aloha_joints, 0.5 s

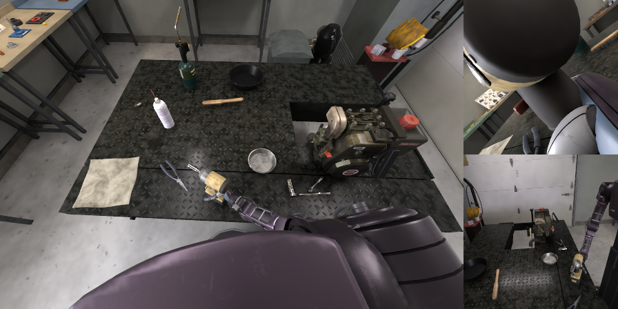R joints 4 12 -51 48 15 49 84, 367 41 111, 22 97 -6, 97 -21 11, 81, tips 6 -10 102, 18 92 103, 4 82 108, -9 78 103, -31 74 91. Torso joints 930. Base. Head -12 60. Camera 115 -17 809, 48 -10 -87, -21 -98 0
[0.075, 0.207, -0.898, 0.838, 0.254, 0.853, 1.462, 1.00, 0.006, -0.010, 0.102, 0.018, 0.092, 0.103, 0.004, 0.082, 0.108, -0.009, 0.078, 0.103, -0.031, 0.074, 0.091, 0.930, 0.000, 0.000, 0.000, -0.211, 1.051]

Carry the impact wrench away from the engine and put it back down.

[0.045, 0.273, -0.893, 0.913, 0.260, 0.826, 1.472, 1.00, 0.006, -0.010, 0.102, 0.018, 0.092, 0.103, 0.004, 0.089, 0.109, -0.009, 0.089, 0.104, -0.035, 0.085, 0.087, 0.930, 0.000, 0.000, 0.000, -0.211, 1.051]
